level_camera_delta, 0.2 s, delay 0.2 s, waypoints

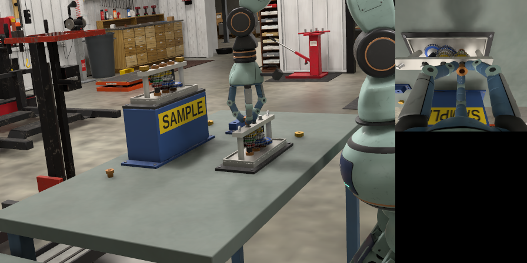R 110 316 1436, 0 100 0, -87 0 -50, 16, tips 0 -14 146, 14 9 146, -15 9 146. Base. Camera 438, -2 23 97, 100 8 0

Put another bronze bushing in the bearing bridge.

R500511499499500500485t500512494i486491492m515492491 B500501500
